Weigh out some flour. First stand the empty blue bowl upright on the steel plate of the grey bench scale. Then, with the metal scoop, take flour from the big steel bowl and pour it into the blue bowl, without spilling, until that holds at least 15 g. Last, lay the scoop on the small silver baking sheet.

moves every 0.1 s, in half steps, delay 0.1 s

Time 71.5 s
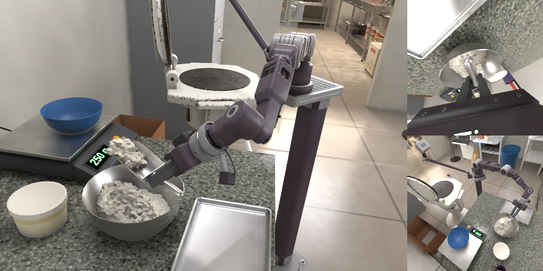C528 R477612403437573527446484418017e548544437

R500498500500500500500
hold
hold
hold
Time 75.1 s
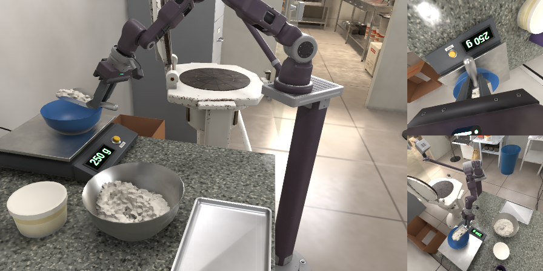C528 R422604488451587505460483410017e507515502

hold
hold
R498496498494504501500
R495494495484508502500
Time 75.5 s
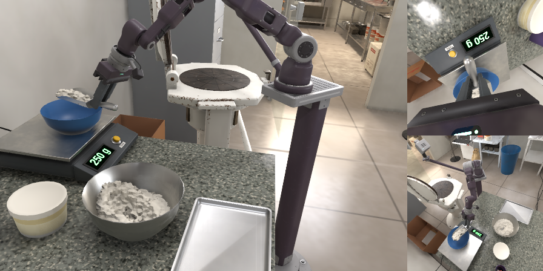C528 R422604488451587505459482410017e507515502

R491488491474512501500
R490486487466514502500
R489484489462516503500
R486484488460516503500
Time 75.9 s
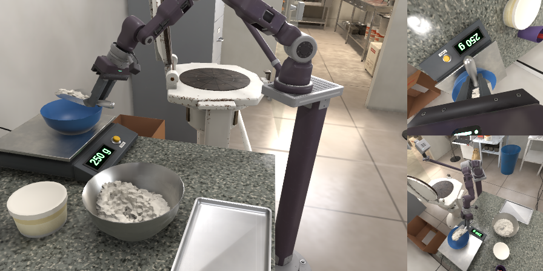C528 R420602486450586492452464420017e507514508

R486484488460516503500
R486482488460516503500
R489482489460516503500
R487482490460516503500
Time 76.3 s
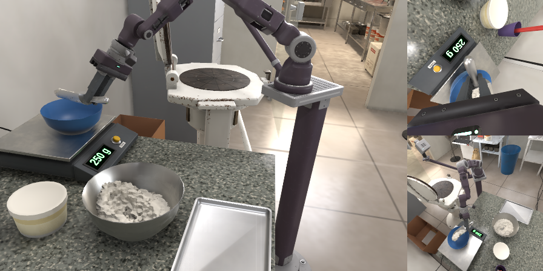C528 R418598484447581475445444438017e507514516

R487484490462516503500
R487482490462516505500
R487484492465518508500
R485486494467522510500
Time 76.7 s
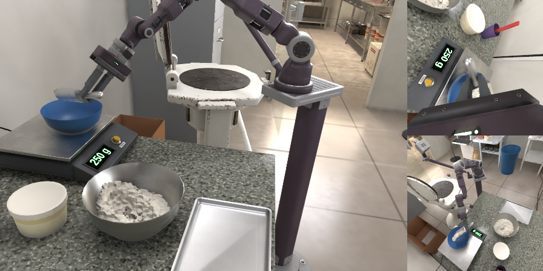C528 R415596482442572463441431458017e506515522

R485488496469524512500
R485488496469526512500
R485488496469526514500
R484488498469526514500
